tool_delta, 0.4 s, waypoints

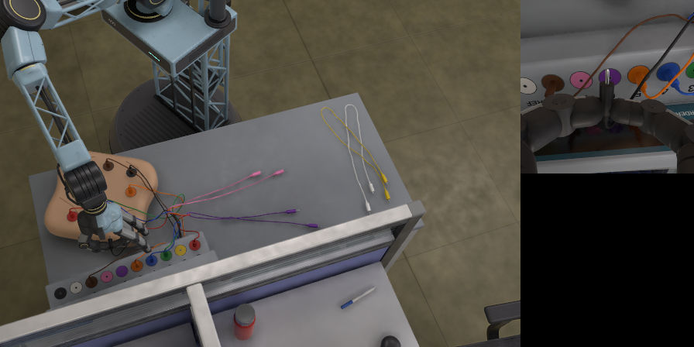R -315 1613 630, 11 97 -23, 97 -5 25, 4, tips 0 -15 157, 30 96 176, 0 12 160, -30 95 176. Base. Camera 1811, 5 88 48, 100 -6 0

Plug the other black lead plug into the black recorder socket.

R498503500501499500496t500511494m500482490 B500500500
